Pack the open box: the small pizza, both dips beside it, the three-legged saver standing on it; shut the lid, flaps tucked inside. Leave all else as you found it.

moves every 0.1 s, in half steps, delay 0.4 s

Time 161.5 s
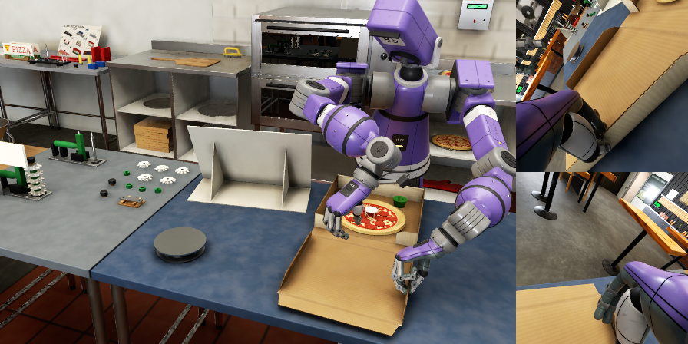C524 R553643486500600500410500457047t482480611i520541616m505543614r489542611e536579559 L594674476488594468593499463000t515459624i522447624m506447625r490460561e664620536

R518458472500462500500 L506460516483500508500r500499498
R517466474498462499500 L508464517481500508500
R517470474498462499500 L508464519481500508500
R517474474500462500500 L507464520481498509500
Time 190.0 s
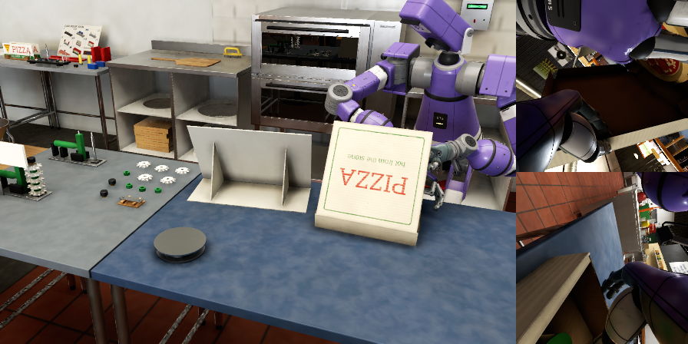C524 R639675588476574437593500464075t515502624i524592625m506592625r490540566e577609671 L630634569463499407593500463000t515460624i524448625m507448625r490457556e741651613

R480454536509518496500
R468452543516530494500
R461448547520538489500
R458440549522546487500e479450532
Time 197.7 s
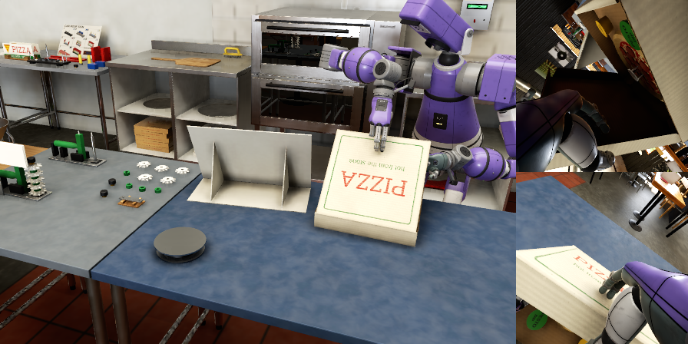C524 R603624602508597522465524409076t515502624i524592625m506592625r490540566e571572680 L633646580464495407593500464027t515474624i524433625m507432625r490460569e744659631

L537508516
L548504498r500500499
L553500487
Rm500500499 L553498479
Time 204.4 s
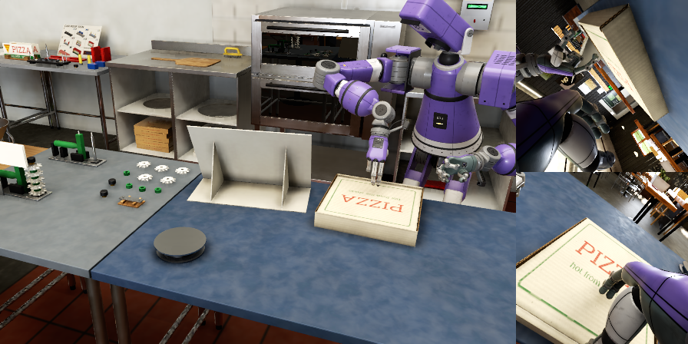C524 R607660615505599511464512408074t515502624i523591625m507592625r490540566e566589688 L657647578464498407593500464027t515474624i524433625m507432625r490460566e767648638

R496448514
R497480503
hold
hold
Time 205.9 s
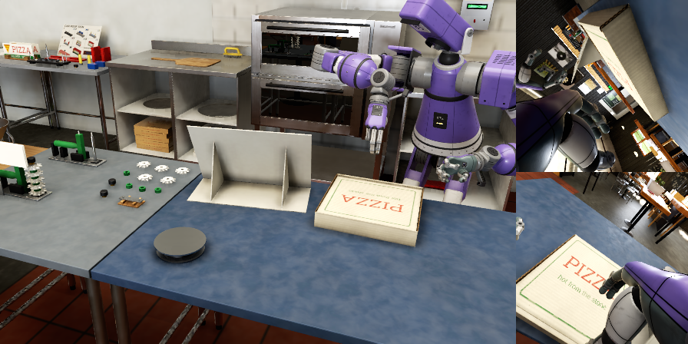C524 R605635620505599512464513408074t515502624i523591625m507592625r490540566e565575698 L657647578464498407593500464027t515474624i524433625m507432625r490460566e767648638

done
